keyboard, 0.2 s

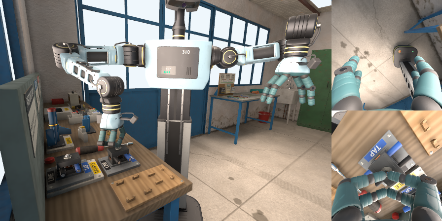R -181 268 545, 0 100 0, -11 0 -99, 1, tips 19 -8 109, 19 9 109, -19 5 107, -19 -6 108. L 401 74 537, 0 100 0, -100 0 5, 112, tips 19 66 131, 19 -66 131, -19 -66 131, -19 66 131. Base. Camera 327, 1 22 98, 100 -3 0

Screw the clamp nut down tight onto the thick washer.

R> d5 r1 w7 e26 x1
